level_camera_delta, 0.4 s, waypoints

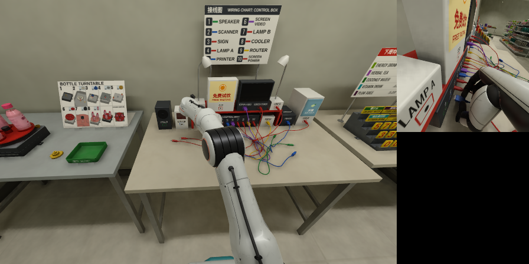R 90 589 830, 2 90 44, 100 -1 -3, 2, tips 23 49 155, 26 81 158, 9 64 88, -15 61 79, -31 59 72. Base. Head -3 37. Camera 622, 0 60 80, 100 0 0

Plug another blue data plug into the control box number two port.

R500501502492499501498t502510496i502489494m500500501r500500500l502499501 B500500500
